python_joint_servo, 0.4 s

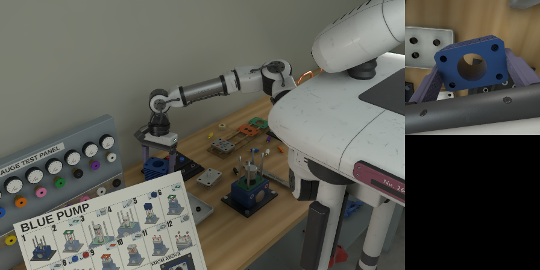R joints 40 109 -98 100 -62 73 122, 732 129 945, -8 19 -98, 93 37 0, 86. Torso joints 626. Base. Camera -176 714 1751, 64 -55 -54, -67 -74 -3
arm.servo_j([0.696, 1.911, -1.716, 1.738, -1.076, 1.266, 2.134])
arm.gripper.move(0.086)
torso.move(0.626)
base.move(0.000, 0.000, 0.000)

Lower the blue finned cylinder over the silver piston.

arm.servo_j([0.908, 1.893, -1.485, 1.891, -1.034, 1.499, 1.808])
arm.gripper.move(0.076)
